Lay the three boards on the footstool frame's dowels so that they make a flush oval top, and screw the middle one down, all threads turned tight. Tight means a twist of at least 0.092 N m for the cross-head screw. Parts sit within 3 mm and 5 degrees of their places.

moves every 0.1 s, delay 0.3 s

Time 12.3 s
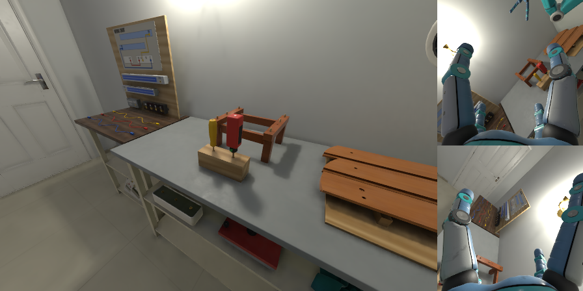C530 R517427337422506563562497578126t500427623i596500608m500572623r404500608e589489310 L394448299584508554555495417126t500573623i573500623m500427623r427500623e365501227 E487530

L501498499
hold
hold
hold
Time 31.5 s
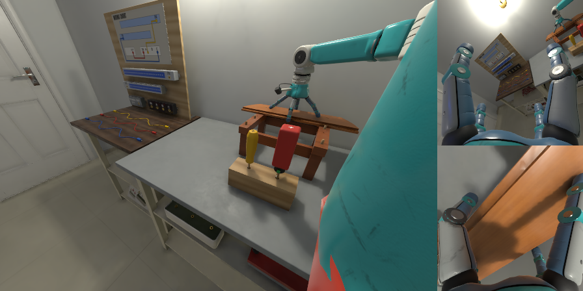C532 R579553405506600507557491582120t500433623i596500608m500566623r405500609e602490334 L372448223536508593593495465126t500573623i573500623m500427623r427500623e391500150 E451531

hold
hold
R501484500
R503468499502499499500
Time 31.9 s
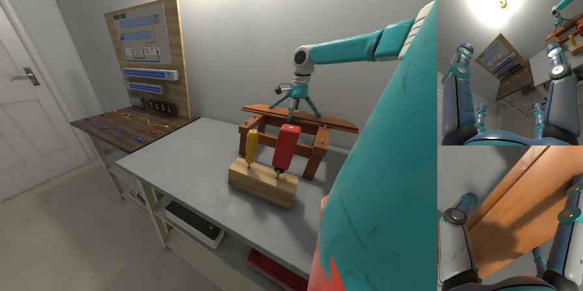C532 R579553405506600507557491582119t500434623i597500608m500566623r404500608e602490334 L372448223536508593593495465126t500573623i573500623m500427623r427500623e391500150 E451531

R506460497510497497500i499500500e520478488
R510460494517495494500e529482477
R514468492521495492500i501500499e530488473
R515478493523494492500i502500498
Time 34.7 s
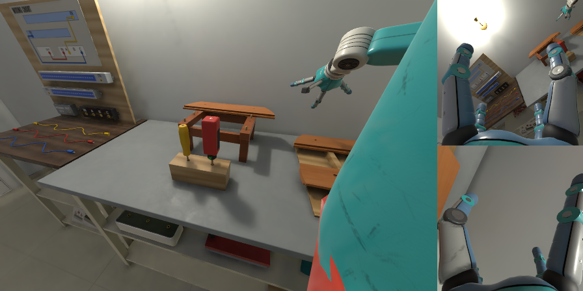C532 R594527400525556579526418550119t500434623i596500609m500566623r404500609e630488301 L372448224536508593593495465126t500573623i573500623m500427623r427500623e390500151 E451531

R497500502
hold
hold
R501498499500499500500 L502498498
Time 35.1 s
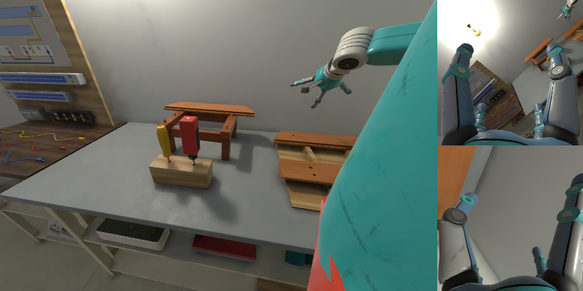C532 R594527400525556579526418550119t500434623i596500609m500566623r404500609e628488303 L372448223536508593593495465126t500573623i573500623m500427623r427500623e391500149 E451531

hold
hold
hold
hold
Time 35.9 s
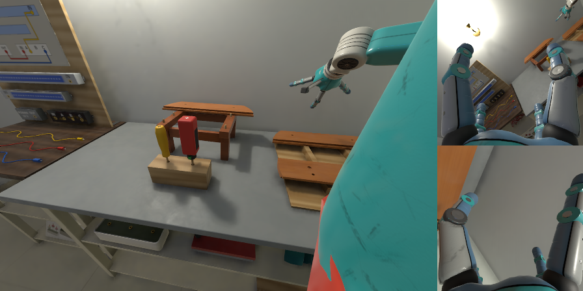C532 R594527400524557578525418552119t500434623i596500609m500566623r404500609e628487304 L372448223536508593593495465126t500573623i573500623m500427623r427500623e391500149 E451531

R514529493474495504500t500499499i502500498m500503499r499500499
R514530493474495505500i503500497
R515532493474495506500r498500498
R514533493475495507500t500499500i503500497r497500497
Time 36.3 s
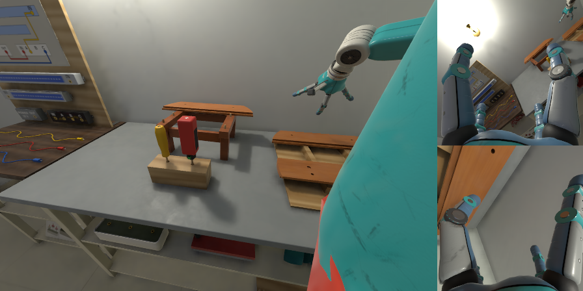C532 R598536398520578560524437574110t500437624i594500611m500561624r405500610e628485306 L372448223536508593593495465126t500573623i573500623m500427623r427500623e391500150 E451531

R512531494477496507500i503500497
R510527495480496506500
R508523496484496506500
R506517497489497505500
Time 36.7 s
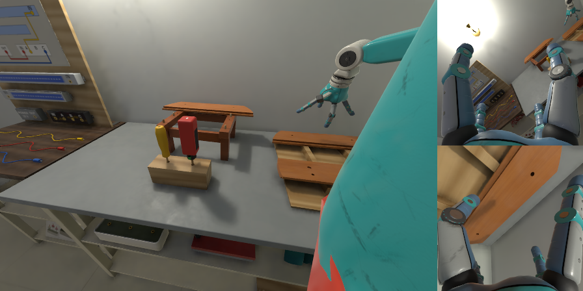C532 R605553393508597522521476595114t500436623i594500611m500563623r406500611e622485315 L372448223536508593593495465126t500573623i573500623m500427623r427500623e391500149 E451531

R504509497494499502500
hold
hold
R500499500500500500500
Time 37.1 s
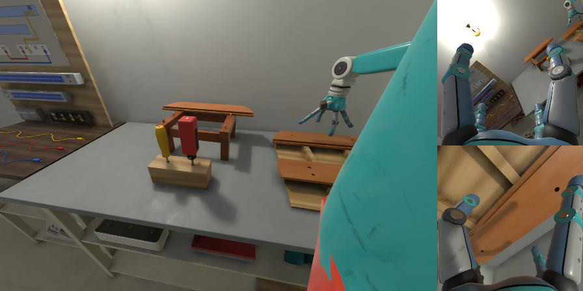C532 R608562392500600502518498598114t500436623i593500611m500564623r406500611e617491321 L372448223536508593593495465126t500573623i573500623m500427623r427500623e391500149 E451531

hold
hold
R505505503501500500500
R510512506503500500500
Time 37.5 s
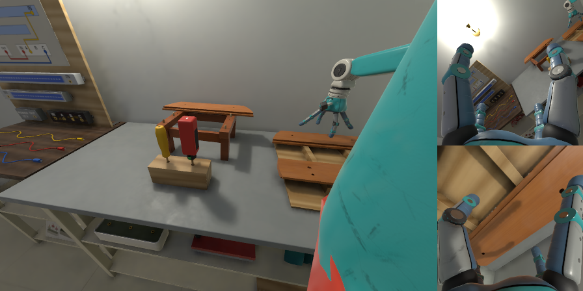C532 R608563391500600500518500598114t500436623i593500611m500564623r406500611e616491321 L372448223536508593593495465126t500573623i573500623m500427623r427500623e391500150 E451531

R512517508503500499500
R513518509503500499500
R511519507503500499500
R508519505503500499500
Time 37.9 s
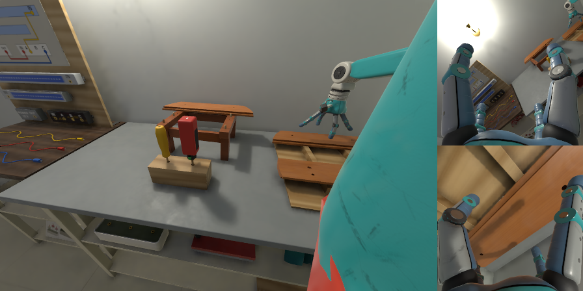C532 R611567393500600502518498598114t500436623i593500611m500564623r406500611e614495322 L372448223536508593593495465126t500573623i573500623m500427623r427500623e391500150 E451531

R504517503
R502514501
R500512500
R500508500
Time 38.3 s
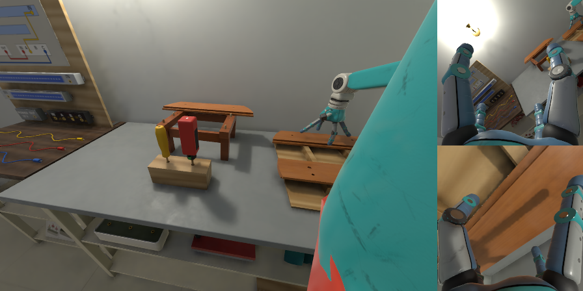C532 R615576396501600506518494598114t500436623i593500611m500564623r406500611e610501324 L372448223536508593593495465126t500573623i573500623m500427623r427500623e391500150 E451531

R500504499i502500498r498500499
R501504499i502500498r498500498
hold
Ri502500498
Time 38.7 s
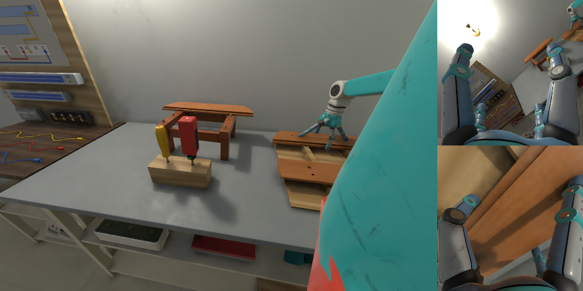C532 R615580397501600506518493598114t500436623i594500610m500564623r405500610e608503325 L372448223536508593593495465126t500573623i573500623m500427623r427500623e391500150 E451531

Rt500504500m500496500
R500502499t500512500i501500499m500488500r501500501
Rm500488500
Rt500499500m500488500
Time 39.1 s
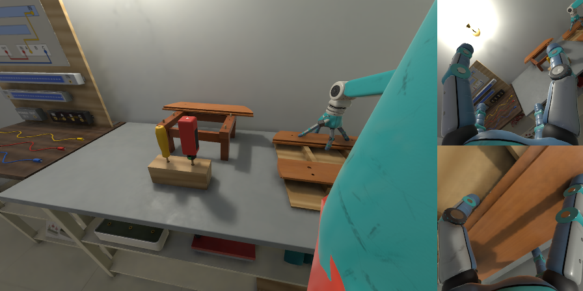C532 R615580397501600507517493598113t500437623i596500609m500563623r402500607e608503325 L372448223536508593593495465126t500573623i573500623m500427623r427500623e391500150 E451531

Rt500508501i499500500m500486501r503500503
Rt500520501i497500503m500471499r505500504
Rt500531499i494500505m500459495
Ri492500506m500459494r505500504
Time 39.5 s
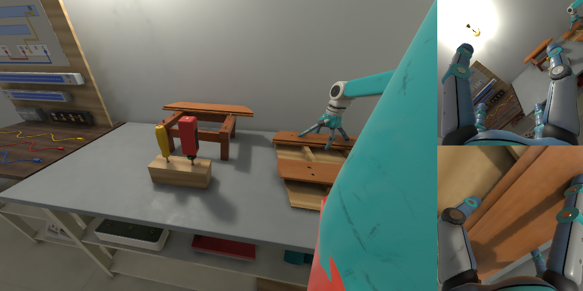C532 R615581397501600507518493598106t500439623i596500609m500558623r402500607e608503325 L372448223536508593593495465126t500573623i573500623m500427623r427500623e391500150 E451531

Rt500532497i493500506m500457492
Ri495500504r505500504
hold
Rt500531497i493500506
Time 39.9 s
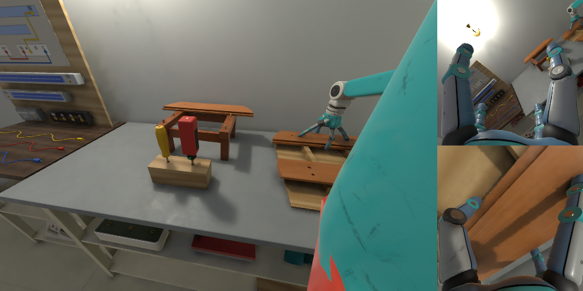C532 R615580397501600506518494598103t500441623i595500609m500557623r403500607e607503325 L372448223536508593593495465126t500573623i573500623m500427623r427500623e391500150 E451531

Ri491500507r505500504
Ri501500499r499500499
Ri502500498r498500498
Ri501500499
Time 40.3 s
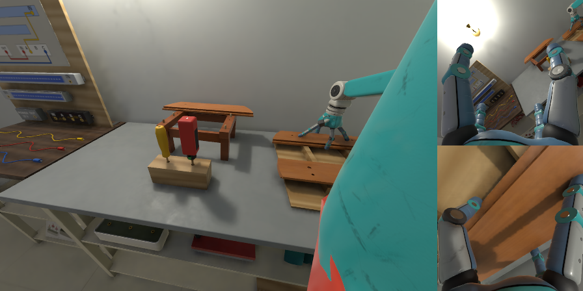C532 R615580397501600506518494598102t500441623i595500610m500557623r403500607e607503325 L372448223536508593593495465126t500573623i573500623m500427623r427500623e391500150 E451531

Ri495500504r498500498
R500501499500500500500i495500504
hold
hold
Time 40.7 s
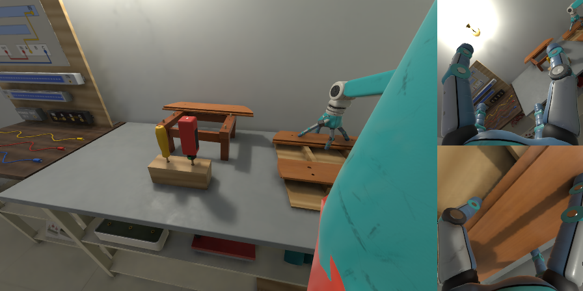C532 R615581397501600506518494598102t500441623i597500608m500557623r402500607e607503325 L372448223536508593593495465126t500573623i573500623m500427623r427500623e391500150 E451531

hold
hold
hold
R500486499
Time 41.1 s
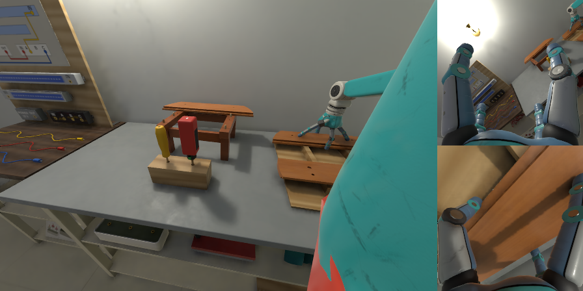C532 R615580397501600506518494598102t500441623i596500608m500557623r402500607e608503325 L372448223536508593593495465126t500573623i573500623m500427623r427500623e391500150 E451531

R500469499
R499451500501499500500i495500504r500500501
R496441498500497500500
R490439496500494500500i495500504
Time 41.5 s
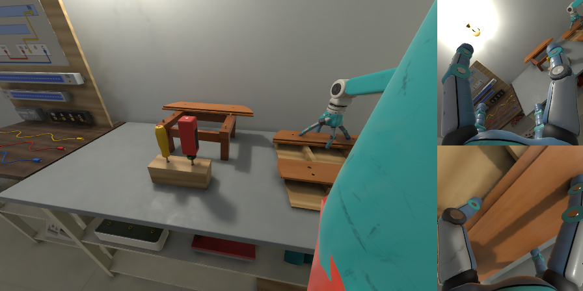C532 R615577396501600506518494598102t500441623i595500610m500557623r402500607e609502324 L372448223536508593593495465126t500573623i573500623m500427623r427500623e391500149 E451531

R484443494499490499500i495500504r503500502
R476448491499484499500r501500500e510466495
R468455489499479499500r501500501
R462469487498476499500
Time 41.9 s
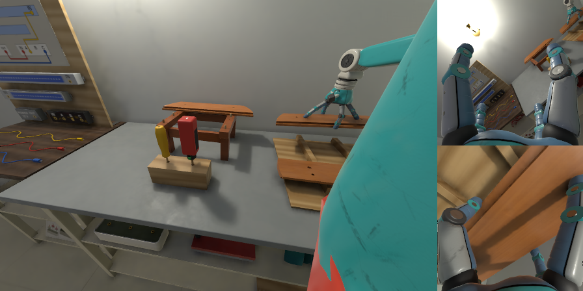C532 R611550395501600506508494599102t500441623i593500611m500557623r401500606e618484320 L372448223536508593593495465126t500573623i573500623m500427623r427500623e391500149 E451531

R460481486498474499500
R461491486498474500500
R460495486499474500500
R459497486499474500500e494494508
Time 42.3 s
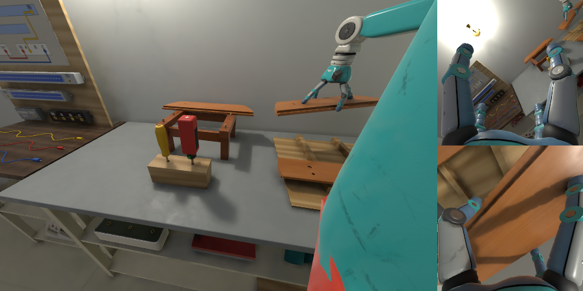C532 R595536389501600505473496596102t500441623i593500611m500557623r401500606e620475319 L372447223536508593593495465126t500573623i573500623m500427623r427500623e391500150 E451531

R460498486498474500500e492492510
R460498487498474500500e491491510
R460498488499475500500e488490513
R460497490499475500500
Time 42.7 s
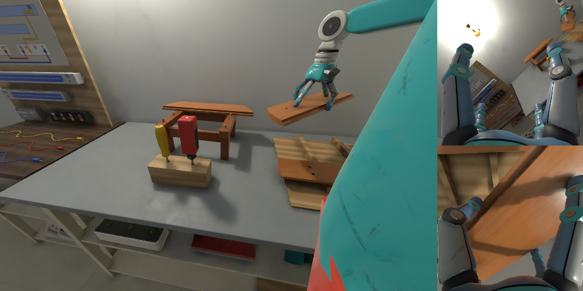C532 R577536383501600503437498578102t500441623i593500611m500557623r401500606e618473322 L372448223536508593593495465126t500573623i573500623m500427623r427500623e391500149 E451531

R460497492499474501500
R462498492499476501500
R465498494499478500500
R466498495499478500500e483510516
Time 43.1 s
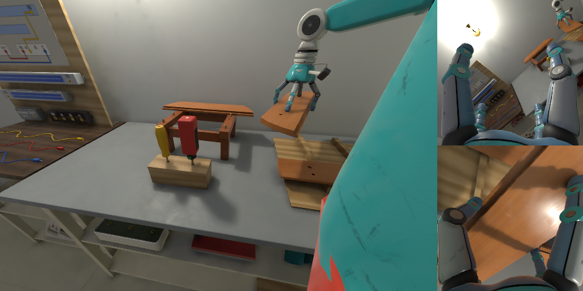C532 R559536378500600501412500547102t500441623i593500611m500557623r401500606e611468329 L372448223536508593593495465126t500573623i573500623m500427623r427500623e391500149 E451531

R463497497499477501500
R460498498499475502500
R459498499499474502500
R458498499499474501500
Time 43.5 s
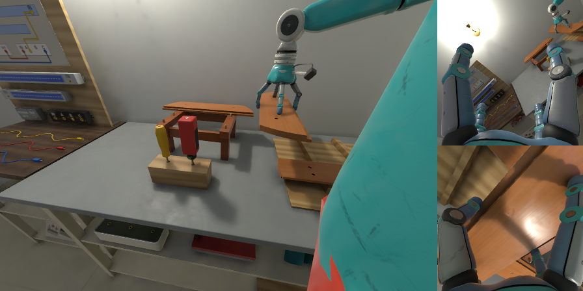C532 R544537376501600500401501514102t500441623i593500611m500557623r401500606e603471336 L372448223536508593593495465126t500573623i573500623m500427623r427500623e391500149 E451531

R458498501500475501500
R458498503500475502500
R459498503499474502500
R458498504499474501500
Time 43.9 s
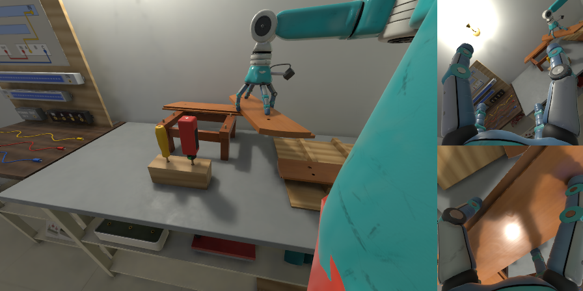C532 R527537376500600498402500479102t500441623i593500611m500557623r401500606e594482342 L372448223536508593593495465126t500573623i573500623m500427623r427500623e391500149 E451531

R458498505500474501500
R458498506500474502500
R459499506499474502500
R459500505500474502500
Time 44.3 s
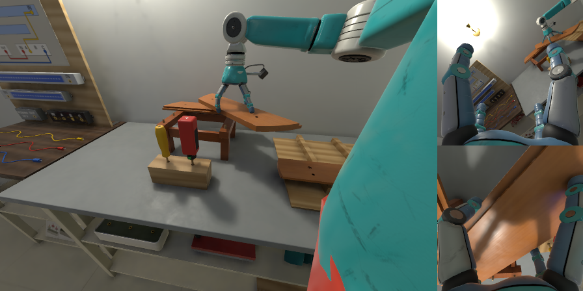C532 R506538378500600496421497438102t500441623i593500611m500557623r401500606e572491349 L372448223536508593593495465126t500573623i573500623m500427623r427500623e391500149 E451531

R459501505500475502500
R462503505500477502500
R467505505500479502500
R475509503500483502500
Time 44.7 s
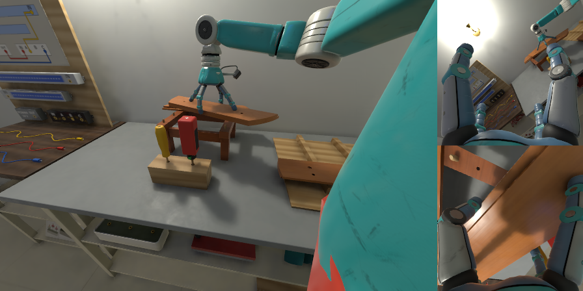C532 R490539380499600495448495415102t500441623i593500611m500557623r401500606e557493350 L372448223536508593593495465126t500573623i573500623m500427623r427500623e391500149 E451531

R483514502500489502500
R491513501500494501500
hold
hold
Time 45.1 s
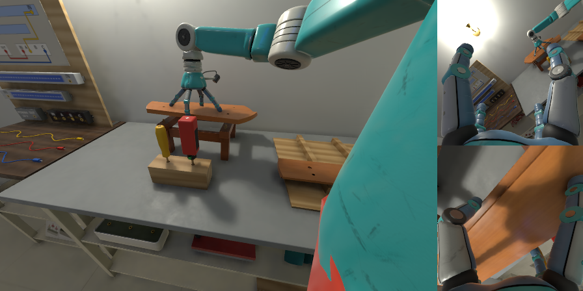C532 R477543382499600494474493404102t500441623i593500611m500557623r401500606e541493349 L372448223536508593593495465126t500573623i573500623m500427623r427500623e391500149 E451531

hold
hold
hold
hold
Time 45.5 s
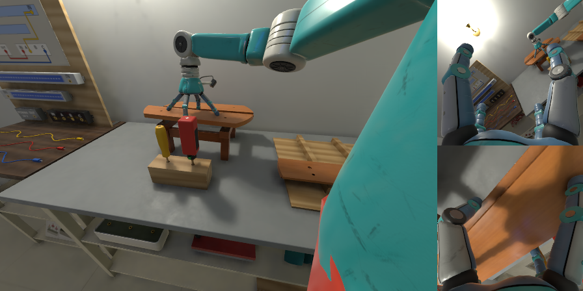C532 R475546383499600493478493403102t500441623i593500611m500557623r401500606e538495348 L372448223536508593593495465126t500573623i573500623m500427623r427500623e391500149 E451531

R501499499
R501500500501499499500
R501501500
R501501500
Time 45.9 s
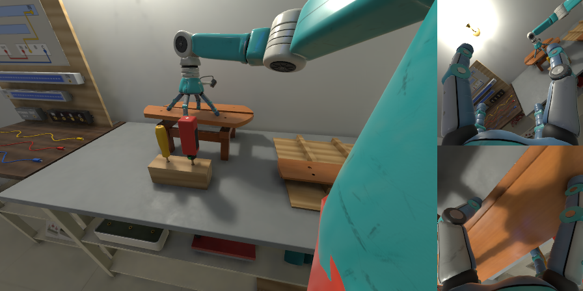C532 R475546383499600493478493403102t500441623i593500611m500557623r401500606e538495348 L372448223536508593593495465126t500573623i573500623m500427623r427500623e391500149 E451531

R501502499
R501502499
R501501499
R500500499
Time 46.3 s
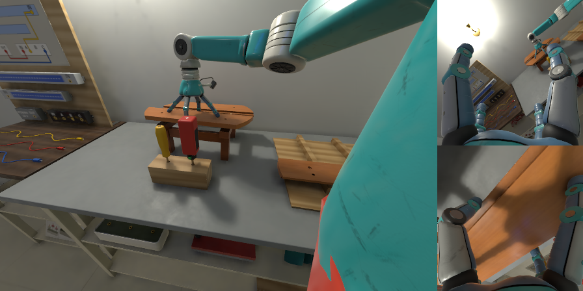C532 R475548383500600494478494403102t500441623i593500611m500557623r401500606e538495348 L372448223536508593593495465126t500573623i573500623m500427623r427500623e391500149 E451531

R500500499
R501500500
R501500500
R501500500
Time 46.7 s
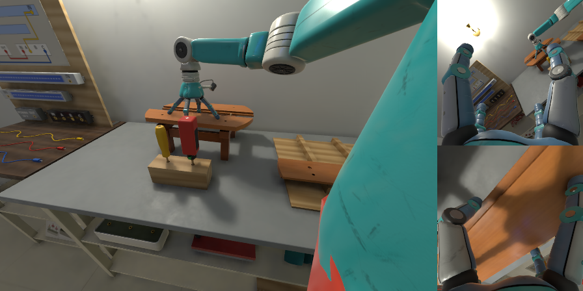C532 R475550383500600494478494403102t500441623i593500611m500557623r401500606e537496348 L372448223536508593593495465126t500573623i573500623m500427623r427500623e391500149 E451531

R501501500
R501502500i495500504
R501503500
R501503500
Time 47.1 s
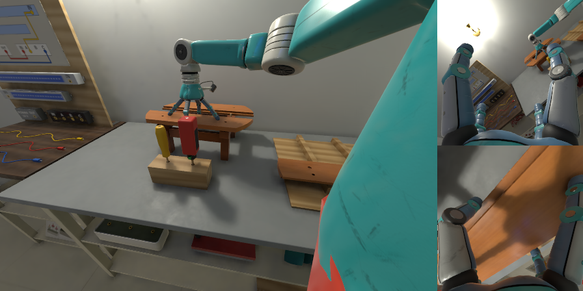C532 R475551383500600494478494403102t500441623i593500611m500557623r401500606e537496348 L372448223536508593593495465126t500573623i573500623m500427623r427500623e391500149 E451531

R500503500
R500502500
R501497500500500500500
hold
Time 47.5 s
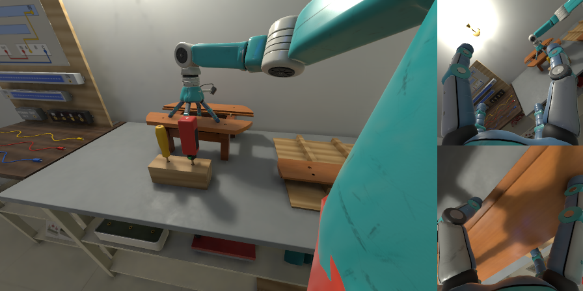C532 R475553383500600494478494403103t500441623i593500611m500557623r401500606e537497347 L372448223536508593593495465126t500573623i573500623m500427623r427500623e391500149 E451531

hold
hold
hold
hold
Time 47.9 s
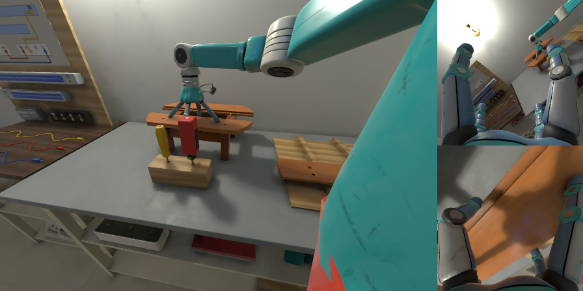C532 R475553383501600494478495403102t500441623i593500611m500557623r401500606e536497347 L372448223536508593593495465126t500573623i573500623m500427623r427500623e391500149 E451531

Rt500529498i499500501m500459493r499500499
R500499500t500514501i500500501m500479500r501500500
Rt500499500m500500501r501500500
Rt500498500i500500499m500502500r500500501
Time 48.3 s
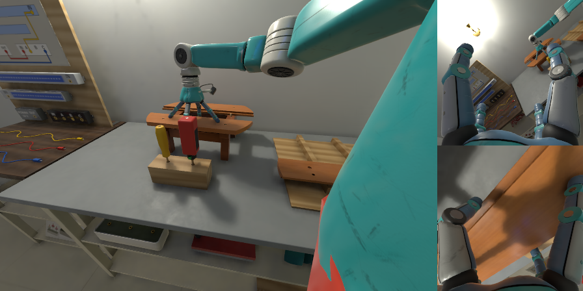C532 R475553383501600494478495403102t500441623i593500611m500557623r401500606e536497347 L372448223536508593593495465126t500573623i573500623m500427623r427500623e391500149 E451531

Rt500497500m500502500r499500499
R501499499t500497500i499500500m500503500
Rt500493500i501500499m500507500r500500501
Rt500495500i502500498r501500501
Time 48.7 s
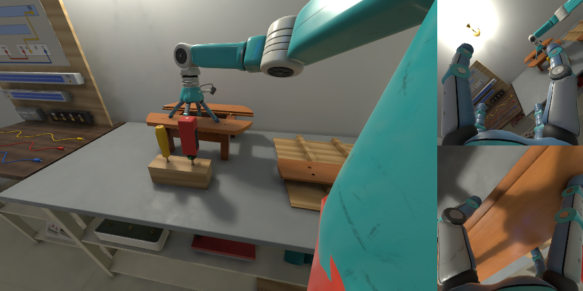C532 R475553383501600494478495403108t500439623i593500611m500560623r402500606e536497347 L372448223536508593593495465126t500573623i573500623m500427623r427500623e391500149 E451531

Rt500498500i503500497m500503500r502500502
hold
Ri504500497
Ri504500496
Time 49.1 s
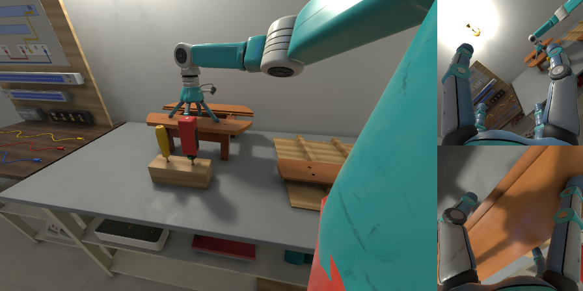C532 R475553383501600494478494403120t500433623i592500612m500566623r402500607e536497347 L372448223536508593593495465126t500573623i573500623m500427623r427500623e391500149 E451531

Ri504500496
Ri504500496r502500502
Ri504500495
Ri505500495
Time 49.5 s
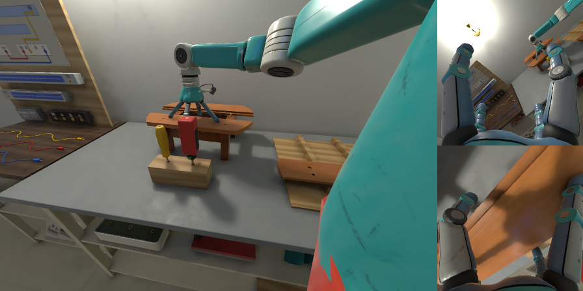C532 R475553383500600494478494403119t500434623i594500611m500566623r402500607e536497347 L372448223536508593593495465126t500573623i573500623m500427623r427500623e391500149 E451531

R501491500501499501500i505500495r503500503
R501477501503499502500i504500496
R501470505508499505500i503500497r501500501
R502472508515498508500i502500498
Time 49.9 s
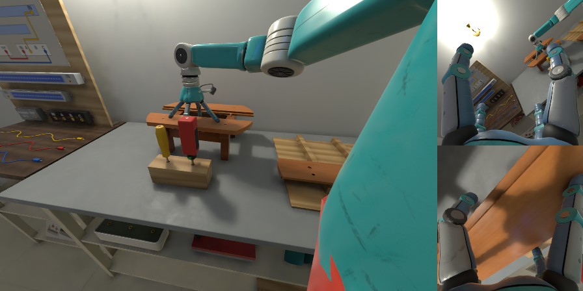C532 R475553383500600494478494403119t500434623i595500610m500566623r403500607e537497347 L372448223536508593593495465126t500573623i573500623m500427623r427500623e391500149 E451531

R502477511520498511500r499500499
R502481511521498512500
R502484511521497512500i502500498
R501485511521497511500
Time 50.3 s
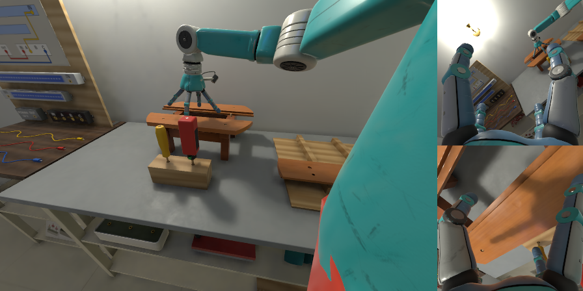C532 R475541387488598515481513403119t500434623i595500609m500566623r405500609e548494350 L372448223536508593593495465126t500573623i573500623m500427623r427500623e391500149 E451531

R501486512522498511500
R501487512522498511500
R501488512521498511500
R501488511521498510500
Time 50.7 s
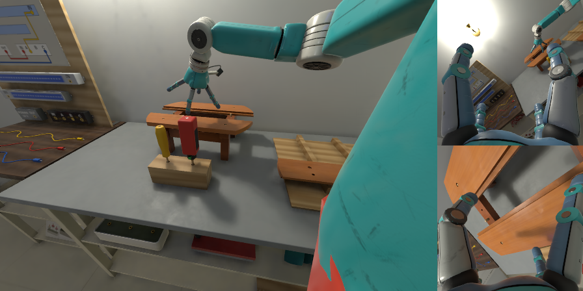C532 R475535392473587541480537409119t500434623i595500609m500566623r404500609e558494350 L372448223536508593593495465126t500573623i573500623m500427623r427500623e391500149 E451531

R501489510519498509500
R501491508516499507500
R501493506511500505500
hold
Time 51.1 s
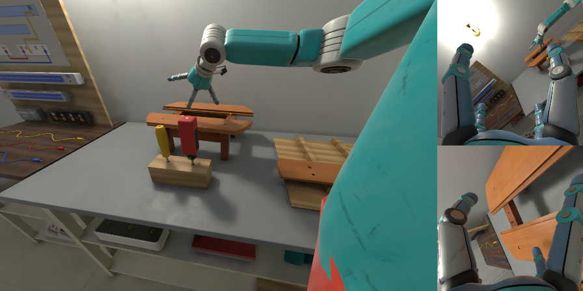C532 R475529398457561566475562426119t500434623i595500609m500566623r404500609e568497348 L372448223536508593593495465126t500573623i573500623m500427623r427500623e391500150 E451531

hold
hold
hold
B499500499
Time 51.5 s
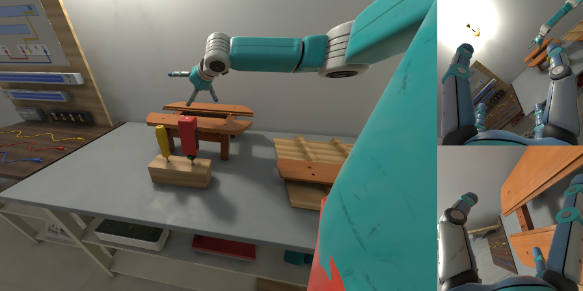C532 R475527400455553572472568432119t500434623i595500609m500566623r404500609e570498347 L372448223536508593593495465126t500573623i573500623m500427623r427500623e391500149 E451531

B496500492
B492500478
R503498499 L503498499 B486500462
R504498499 B480500450
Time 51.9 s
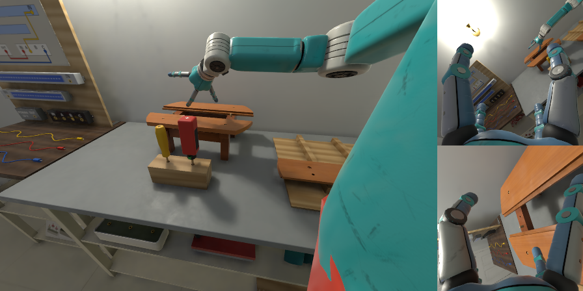C532 R475527400455553572472568432119t500434623i595500609m500566623r404500609e570498347 L372448223536508593593495465126t500573623i573500623m500427623r427500623e391500149 E451531

L502498499 B476498439
R502498499 L500499500 B473497428
B471497415
R502499501 L501499501 B470496405
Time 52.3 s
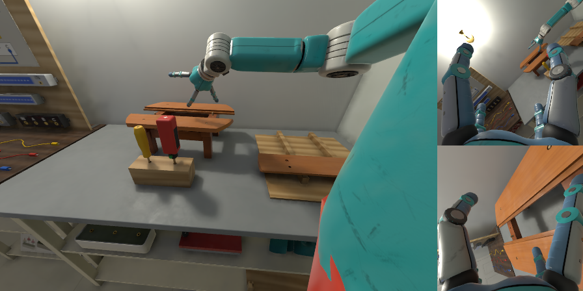C532 R475527400455553572472568432119t500434623i595500609m500566623r404500609e570498347 L372448224536508593593495465126t500573623i573500623m500427623r427500623e391500150 E451531

B470495402
B472493406
B475492412
B479490421
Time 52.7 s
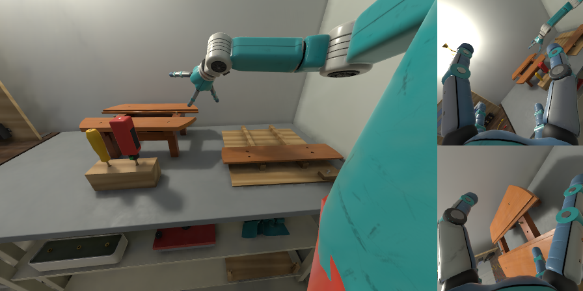C532 R476527401455553572472568432119t500434623i595500609m500566623r404500609e571498347 L372448224536508593593495465126t500573623i573500623m500427623r427500623e390500150 E451531

B484489433
R499499500 L499499500 B489487447
R498499500 L499499500
L499499499
